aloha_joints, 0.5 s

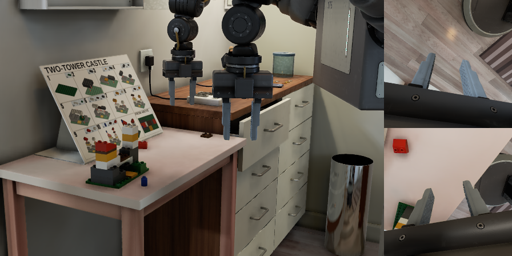R joints 113 47 -121 115 -71 8 53, 473 -342 160, 0 0 -100, -98 -22 0, 48. L joints 117 28 -113 140 -66 9 108, 369 191 197, 0 0 -100, -100 2 0, 41. Torso joints 717. Base. Camera 500 1151 441, -4 -97 -24, -100 4 1
[2.048, 0.482, -1.969, 2.441, -1.146, 0.149, 1.887, 0.38, 1.970, 0.819, -2.114, 2.007, -1.238, 0.140, 0.919, 0.44, 0.717, 0.000, 0.000, 0.000]

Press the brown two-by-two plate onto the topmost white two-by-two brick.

[2.045, 0.482, -1.970, 2.441, -1.146, 0.146, 1.886, 0.38, 1.918, 1.156, -2.181, 2.010, -1.256, 0.007, 1.078, 0.44, 0.718, 0.000, 0.000, 0.000]
